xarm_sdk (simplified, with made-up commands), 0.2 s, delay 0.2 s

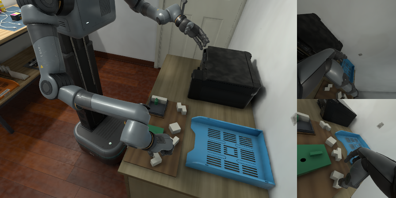R 611 -277 82, 2 2 -100, 67 74 3, 36, tips 17 10 124, 27 82 125, 6 44 75, -13 41 66. L 544 199 355, 45 -89 -10, -80 -45 41, 96, tips 17 13 122, 29 -106 123, 6 -107 125, -18 -107 121. Base. Camera 711 -608 718, -32 63 -71, 87 48 4
right.set_servo_cartesian([611.1, -277.1, 81.6, 178.4, 0.4, 137.8])
right.set_gripper_position(321)
right.move_thumb(16.8, 10.1, 123.5)
right.move_index(26.8, 82.2, 125.2)
right.move_middle(5.6, 43.6, 74.9)
right.move_ring(-13.1, 40.6, 66.4)
left.set_servo_cartesian([543.6, 198.8, 355.1, 103.4, -65.4, 14.9])
left.set_gripper_position(850)
left.move_thumb(16.8, 12.6, 122.0)
left.move_index(29.1, -105.9, 123.5)
left.move_middle(5.6, -106.9, 124.6)
left.move_ring(-18.0, -107.0, 121.0)
base.move(0.0, 0.0, 0.0)

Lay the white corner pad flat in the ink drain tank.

right.set_servo_cartesian([617.6, -294.4, 59.9, 179.0, -0.4, 136.4])
right.set_gripper_position(316)
right.move_thumb(16.7, 10.3, 123.5)
right.move_index(26.6, 82.3, 125.4)
right.move_middle(5.6, 43.6, 75.0)
right.move_ring(-13.4, 40.8, 65.9)
left.set_servo_cartesian([543.4, 198.9, 355.2, 103.3, -65.4, 14.9])
